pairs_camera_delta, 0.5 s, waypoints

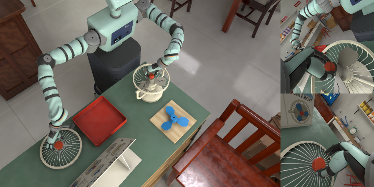R -449 270 1168, -1 52 85, -54 71 -44, 58, tips 13 4 105, 18 75 106, 3 75 106. L 68 -110 1304, -1 53 85, 98 -15 10, 27, tips 12 -19 104, 18 -59 105, 4 -59 105. Base. Camera 1230, 1 -53 -85

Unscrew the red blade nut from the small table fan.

R: position x=+0 y=+0 z=+0 thumb thumb_x=+0 thumb_y=+0 thumb_z=+0 index index_x=+0 index_y=+1 index_z=+0 middle middle_x=+0 middle_y=+0 middle_z=+0 | L: position x=+0 y=+1 z=+0 rotation rx=+0.3 ry=-9.7 rz=-15.7 grip=-18 thumb thumb_x=+1 thumb_y=-11 thumb_z=-3 index index_x=-1 index_y=+7 index_z=-2 middle middle_x=+0 middle_y=+4 middle_z=-1 | base forward=+0 left=+0 turn_left=+0.0
